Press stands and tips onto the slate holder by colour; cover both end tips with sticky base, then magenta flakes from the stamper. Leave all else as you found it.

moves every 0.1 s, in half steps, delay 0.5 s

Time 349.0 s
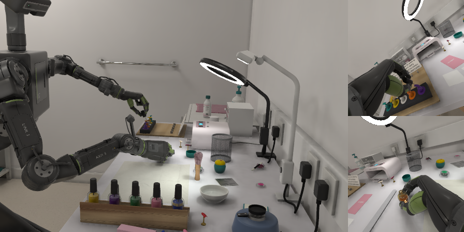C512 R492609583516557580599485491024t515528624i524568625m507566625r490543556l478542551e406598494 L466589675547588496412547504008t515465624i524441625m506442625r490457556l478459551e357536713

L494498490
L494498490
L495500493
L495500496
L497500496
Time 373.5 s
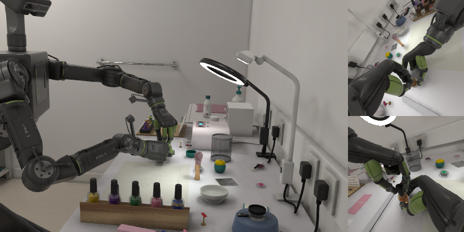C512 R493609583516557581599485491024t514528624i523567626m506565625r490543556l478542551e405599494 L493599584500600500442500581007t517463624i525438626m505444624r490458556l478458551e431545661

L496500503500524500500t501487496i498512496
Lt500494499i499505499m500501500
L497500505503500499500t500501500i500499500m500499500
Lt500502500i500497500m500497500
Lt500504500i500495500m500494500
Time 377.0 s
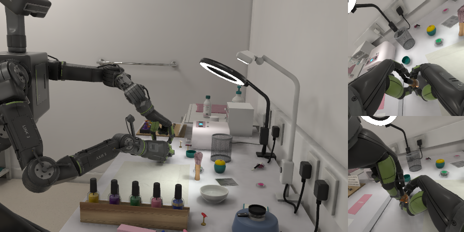C512 R493609583516557581599485491024t514528624i522567625m506565625r490543556l478542551e406599494 L492599583500600499406500465026t515474625i524433625m506433625r490459566l478461560e435542644

Lt500498499i500501500m500501500
Lt501488496i499505498m500505498r500500499l501500499
Lt502481493i498508497m500507497r500500497l501500497
Lt501489496i499505498m500504498
L499498502500508500500t502487495i499507497m500503498r500500497e500490509
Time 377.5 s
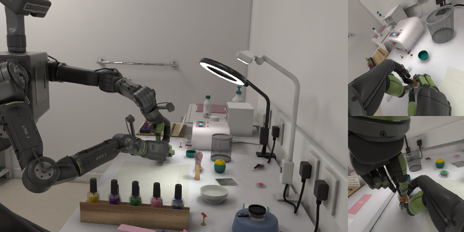C512 R493609583516557581599485491024t514528624i522567625m506565625r490543556l478542551e406599495 L492600583500600500449500414016t515468625i524437625m506437625r490459566l478461560e435545625

L499496502500540500500t502485495i499509497m500505498r500500497l501500497
L499496502500570500500t502481493i498511497m500506497
L498496504498584499500t502477490i498513495m499508496r500500497
L498496504498586499500t501474488i497516494m499508495r500500497l500500498e495488587
L498496504500586500500t500473488i497517493m500508496l500500498
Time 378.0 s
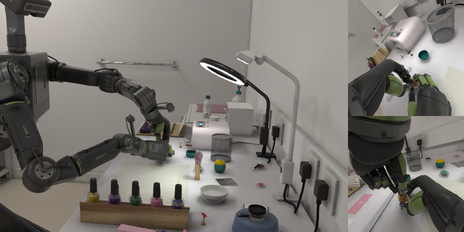C512 R493609583516557581599486491024t514528624i524567626m506565625r490543556l478542551e406599494 L492600583500600500449500414009t515464624i523439625m506442624r490459563l479461557e435545624

L499496502500586500500t498472487i497519493m500507497r500499497
L499496502499586502500t497473488l500499499e484496570
L499496502499578502500t495475488m500504498l500499499
L499498502498548499500t493478490i499516494m500502499r499499499
L497498501498518499500t494486495i500511497m500501500
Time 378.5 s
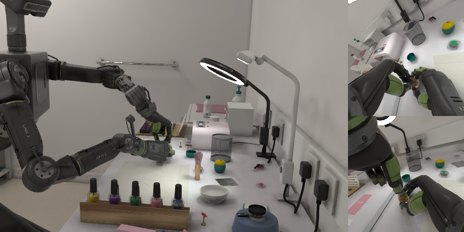C512 R493609583516557580599486491024t515528624i524568626m506565625r490543556l478542551e406599495 L492600583500600500410500457007t519463623i523438625m505445622r491460559l479461554e435542642

Lt497496499i500503499m500501500r500500501
L498496499t499502500i499499500m500499500r501501500
Lt499504500i499497500m500496500
Lt498507500i499495500m500493500r500500501l500501501
Lt495510501i500494500m501487502r500501503l500502502
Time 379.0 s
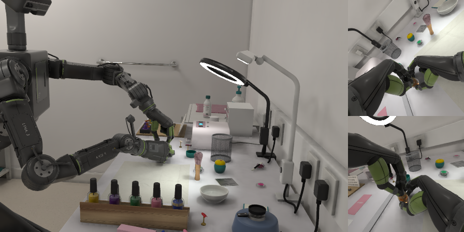C512 R493609583516557580599486491024t515528624i524567626m506565625r490543556l478542551e405598495 L492600584500600500403500522005t522462623i522437626m506447622r490459557l479460552e432541657

Lt494508501i501497500m501486503r499501506l500501505
Li501501500m501491503r499500504l500500504
Lt497502500m500498501r500501503l501500503
Lr500500502
Lt499500500r500500502l500500502
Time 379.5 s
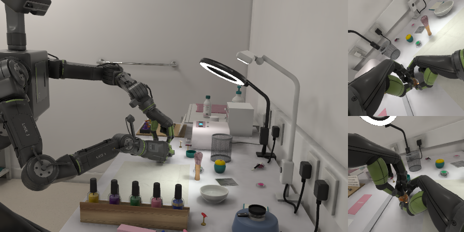C512 R493609583516557581599486491024t515528624i524567626m506565625r490543556l478542551e405598495 L492599584500600500403500524010t523465623i522434626m505445622r491459557l479460552e432541658

Lt499500500r500500502l500500502
Lr500500502
L499498502500492500500t499502500i501499499m500498500l500500501
L498498499500462500500r500499501e509498473
L498500499500430500500t500501500
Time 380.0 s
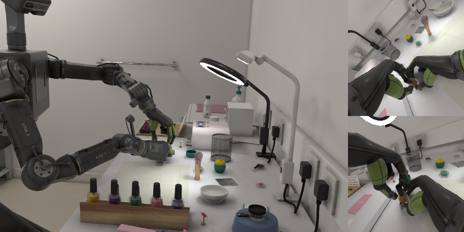C512 R493609583516557581599486491024t514528624i524567626m506565625r490543556l478542551e405598495 L492599583500600500403500524027t516474624i523432626m506432625r490460563l479461557e432541658

L499498497500416500500i500499500e516500435
L499498497500412500500
L498496499501414498500
L498496499501414498500
L497500501500414500500e502508410
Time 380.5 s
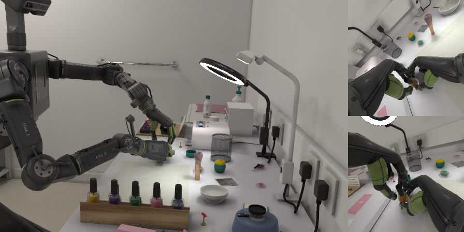C512 R493609583516557581599485491024t514528624i524567626m506565625r490543556l478542551e405598495 L492599584500600500402500519028t515475624i524432625m506432625r490460565l479461559e433541656

L498498499500422500500
L497498501502454501500
L497500501502484501500
hold
hold
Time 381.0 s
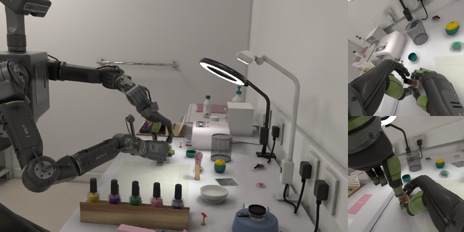C512 R493609583516557581599485491023t514528624i524567626m506565625r490543556l478542551e406599494 L492600583500600499421500439029t515475624i524431625m506431625r490460566l478461559e436543636

hold
hold
hold
L496498503492498485500t500499500
L496498505485496472500t500494499i500501500m500502500r500500499
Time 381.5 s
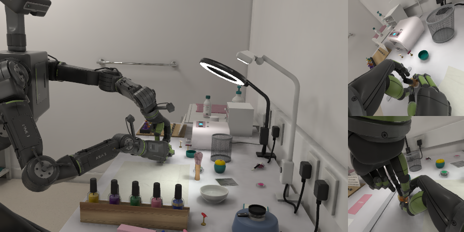C512 R493609583516557581599485491023t514528624i524567626m506565625r490543556l478542551e406599495 L492600583500600500449500414029t515475624i524431625m506431625r490460566l478461559e435544624

L492500507483496467500t500499500i500499500m500499500r499500500
L493500505483496467500t500501500i500501500m500501500
L494502504483496467500r500500501
L494502504483498467500
Rt502529490i497480493 L493502505483498467500e495512538
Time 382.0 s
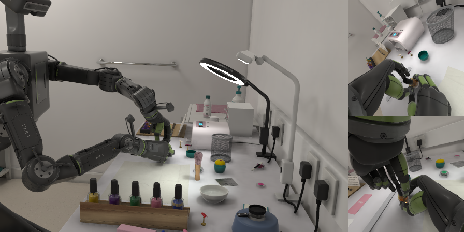C512 R493609583516557581599485491023t514528624i524567626m506565625r490543556l478542551e406598495 L492600583501600500449500414029t515475624i524431625m506431625r490460566l478461559e435544626

L493502505483496467500
L494500504483496467500
L494502504483496467500e488534525
L496504505483496467500e482548523
L494504504483496467500e479556521
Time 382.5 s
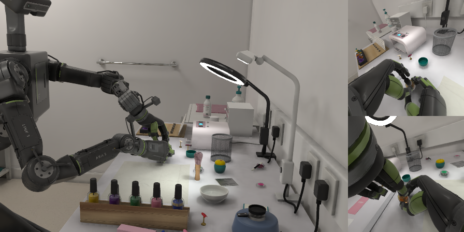C512 R493609583516557581599485491023t514528624i524567626m506565625r490543556l478542551e406598494 L492600583534593483452501412028t515474624i524432625m506432625r490460566l478461559e435549639

L494504504483496467500e476558517
L494504504484498470500e475554515
L496500503489498481500
L499498502
L500498500501500498500
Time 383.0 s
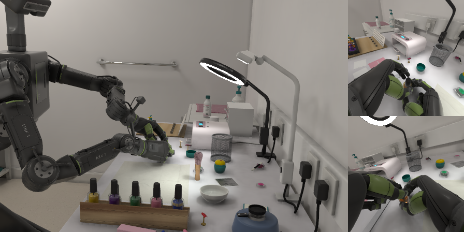C512 R493609583516557581599485491024t514528624i523567626m506565625r490543556l478542551e406598494 L492600584560575471456501410028t515475624i524432625m506432625r490460566l478461559e432556647

hold
hold
Lt500496500i500504500m500504500
hold
Lt500496500m500504500
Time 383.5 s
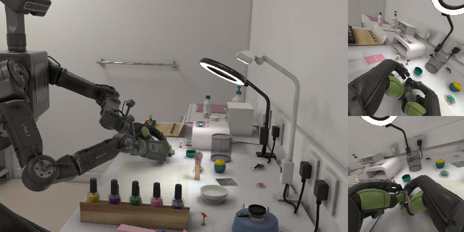C512 R493609583516557581599485491024t514528624i523567626m506565625r490543556l478542551e406598494 L491600584574557465458499409028t515475624i524432625m506432625r490460566l478461559e427566650

Lt500496500i500504500m500504500
Lt500496500m500504500
Li500504500m500504500
Lt500501500i500504500m500505500
Li500504500m501500500
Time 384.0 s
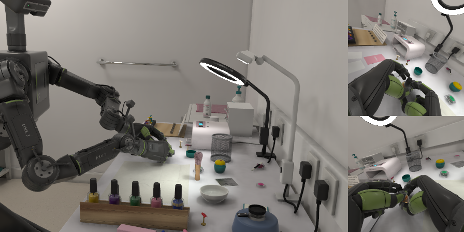C512 R493609583516557581599485491024t514528624i523567626m506565625r490543556l478542551e406598494 L492601584574557466458500409022t515472624i524435625m506435625r490460566l478461559e427566650

Li500504500m500499500
Li500504500
Lt501490498i499504499m500505498
Lt502474491i497511495m499513494r500500497l501499498
Lt503469488i497513494m499515493
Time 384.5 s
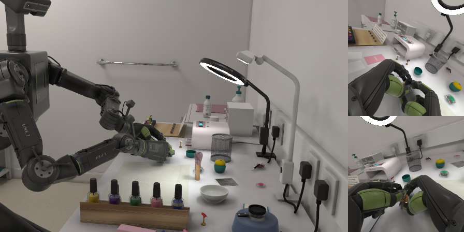C512 R493609583516557581599485491024t515528624i523567626m506565625r490543556l478542551e406598494 L492601584574558466458500409015t515469624i524439625m506439625r490460566l478461559e427566650

Lt504469486i497515493m499514493r500500497l501499497
Lt504466483i497518492m500516492r500500497
Lr500500497l500500498
Lr500500497l500500498
Lr500500497l500500498
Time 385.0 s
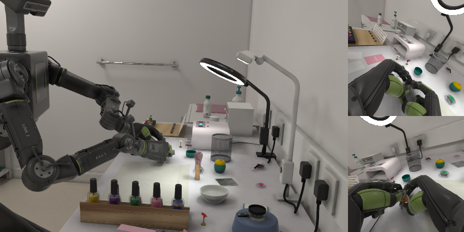C512 R493609583516557581599485491024t514528624i523567626m506565625r490543556l478542551e406598494 L492601584574558466458500409011t515468624i524443625m506441625r490460566l479461559e427566650

hold
Lt505461480i495519491m495517491r500499497l500499498
Lt506457475i494521489m495520489l500499498
Lt507453471i493522488m495522487l500499498
L499494502r499499499
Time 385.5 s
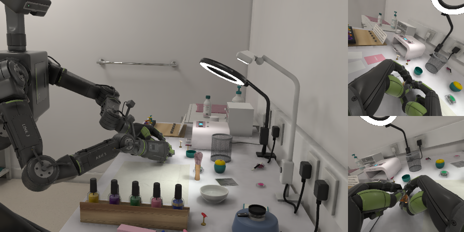C512 R493609583516557581599485491024t515528624i523567626m506565625r490543556l478542551e406598494 L491601584574558466458500409009t516467624i525444625m510442624r490460561l479460555e427566650

Lt506460478i494520490m499519490r499499498l500499499
Lt506463480i496520490m499518490l500499499
Lt507459476i496523488m499520489r500499499
Lt508455472i497525487m497522488
L499498502498508499500t507460478i497521489m496519490r500498499l500500499e494506513
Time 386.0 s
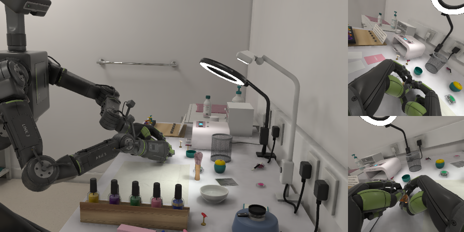C512 R493609583516557581599485491024t515528624i523567626m506565625r490543556l478542551e406598495 L492601584574558466458500409009t515467623i526444625m506442624r490459557l478459552e427566650

L501498503498522499500t506466484i497517492m498515493e484512537
L500498504498534499500r500499500e478512554
Rt501530488m500490496 L500498504500538500500l501500500e474512558
L500498504500538500500t505461479i496519491m497517492e471512555
L501498503498536499500t505456474i496521489m497519490e470510552
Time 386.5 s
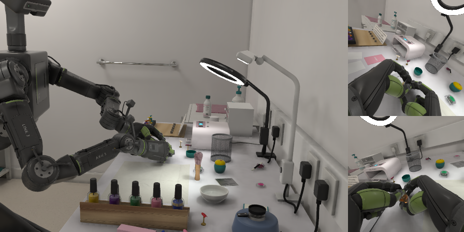C512 R493609583516557581599485491024t515528624i523567626m506565625r490543556l478542551e406598495 L492600584574558466458500409009t514467623i523443625m508442624r490458556l478458551e427566650

L499498502498536499500t506452470i496523488m496521489l500500501
L499498502500538500500t506453470m497520489
Rm500492498 L499500502499540502500m499520490
L499500502497540501500
L497500501497538501500
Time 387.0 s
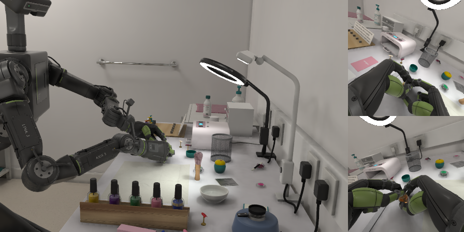C512 R493609582516557580598485491024t515527624i523567625m506564624r490543556l478542551e405598494 L492601584562558447435500424010t517468624i523444625m508443623r490456555l478458550e422569662

Rt498531488i498483494m500493499 L498498499499538502500
L499498497499530502500
hold
L495498496497508501500
Rt497532488m500495500 Lt503452470m498519491
